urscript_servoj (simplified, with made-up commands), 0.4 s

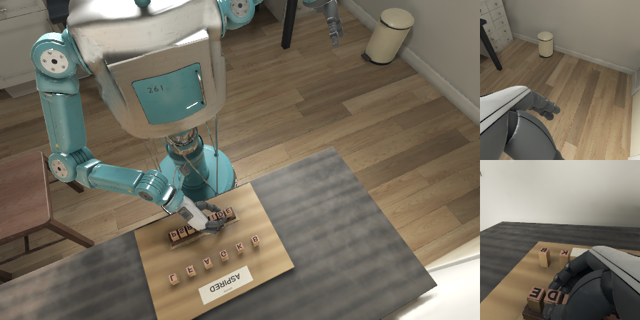R joints 30 24 -46 105 26 -49 69, 486 -1 857, -1 69 -72, 100 -2 -3, 16, tips 15 32 124, 24 63 125, 7 63 125. L joints 46 124 -6 143 105 -103 -172, 276 447 1194, 64 17 -75, 64 -66 40, 96, tips 15 12 123, 21 -106 124, 4 -106 125. Torso joints 309. Base. Camera 780 -60 1675, -47 21 -86, 41 91 0
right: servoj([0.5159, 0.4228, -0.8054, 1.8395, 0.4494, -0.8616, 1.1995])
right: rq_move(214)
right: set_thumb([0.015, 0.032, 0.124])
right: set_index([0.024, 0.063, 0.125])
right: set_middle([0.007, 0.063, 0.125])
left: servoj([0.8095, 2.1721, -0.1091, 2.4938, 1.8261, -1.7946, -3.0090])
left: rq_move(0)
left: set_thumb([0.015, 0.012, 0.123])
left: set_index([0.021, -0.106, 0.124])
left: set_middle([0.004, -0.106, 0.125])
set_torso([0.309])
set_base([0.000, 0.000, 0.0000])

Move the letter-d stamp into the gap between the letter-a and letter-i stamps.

right: servoj([0.5519, 0.4275, -0.7824, 1.9170, 0.4721, -0.9604, 1.2226])
right: rq_move(254)
right: set_thumb([0.017, 0.051, 0.118])
right: set_index([0.022, 0.053, 0.123])
right: set_middle([0.006, 0.055, 0.122])
